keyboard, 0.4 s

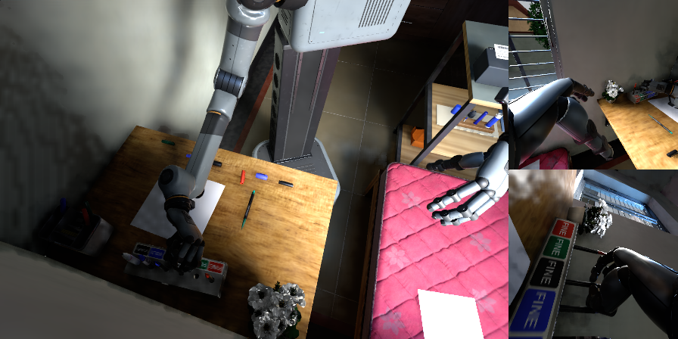R -192 655 118, -36 27 -89, 84 -33 -44, 0, tips 17 34 108, 25 55 109, 6 44 68, -13 41 60. L 357 489 245, -63 77 7, 33 18 92, 96, tips 17 13 122, 29 -106 123, 6 -107 125, -18 -107 121. Base. Camera 754, -1 86 51, 100 1 0

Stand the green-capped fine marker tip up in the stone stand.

R> d14 r8 w29 i3 q3 l1 z7 thumb 0 -3 0 index 1 6 0 middle 0 0 5 ring 0 -1 5
